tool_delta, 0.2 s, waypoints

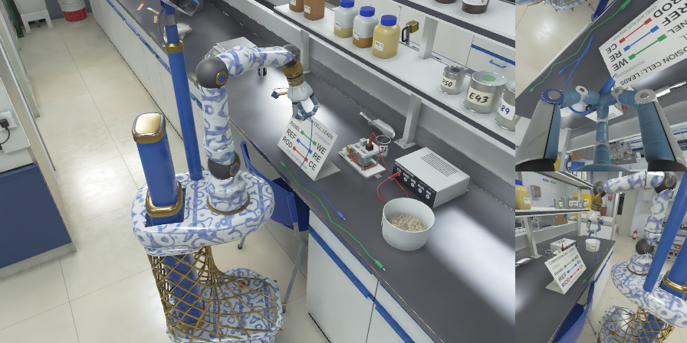R 140 885 1420, 25 97 0, 62 -16 77, 0, tips 0 -10 133, 6 2 130, -6 6 134. Base. Camera 2022, -3 62 78, 100 5 0

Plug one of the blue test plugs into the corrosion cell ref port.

R439489501506485495499t500512491i488494490m517488484 B500500500
